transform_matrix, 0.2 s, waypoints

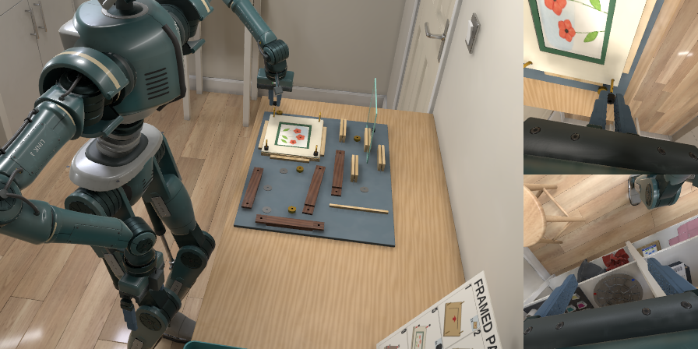R 222 -352 16, 0 -1 -100, 1 100 -1, 110. L 243 483 86, -5 26 -96, -98 -19 0, 12. Base. Camera 693 -1023 1003, -24 75 -61, 94 33 4
right matrix: -1.000 0.008 0.000 0.222 0.008 1.000 -0.007 -0.352 0.000 -0.007 -1.000 0.016; gripper: 0.110
left matrix: 0.182 -0.982 -0.054 0.243 -0.946 -0.190 0.264 0.483 -0.269 0.003 -0.963 0.086; gripper: 0.012
base: 0.000 0.000 0.000

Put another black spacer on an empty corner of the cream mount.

left matrix: 0.182 -0.982 -0.054 0.243 -0.946 -0.190 0.264 0.483 -0.270 0.003 -0.963 0.080; gripper: 0.000
